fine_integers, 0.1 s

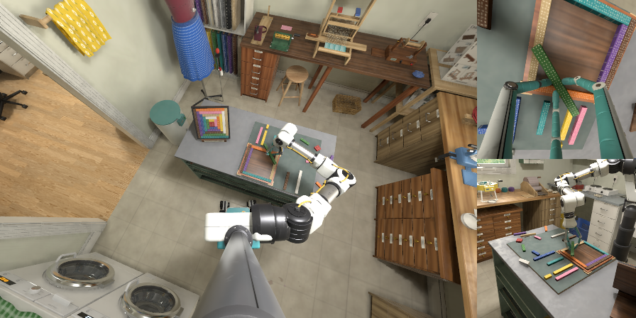R 497 -252 73, -5 18 -98, 58 81 12, 23, tips 0 -18 199, 17 9 200, -15 7 198. Base. Camera 32 -11 1164, 36 0 -93, -1 -100 -1
49689,-25169,7289,-9103,-28936,-2394,2302,0,-1780,19900,1701,942,19984,-1488,707,19845,0,0,0

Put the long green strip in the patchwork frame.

43932,-20872,7225,-3948,-29111,-2983,805,0,-1411,19790,762,281,19671,-806,501,19651,-5,15,0
